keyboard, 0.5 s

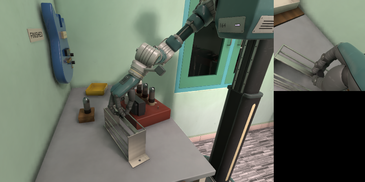R -47 285 457, -1 100 0, -87 -1 -49, 7, tips 15 36 124, 23 52 125, 5 65 125, -10 43 56, -22 42 51. Base. Camera 1220, 0 40 92, 100 0 0

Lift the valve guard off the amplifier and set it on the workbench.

> a1 w1 x7 thumb -1 0 0 index 1 1 1
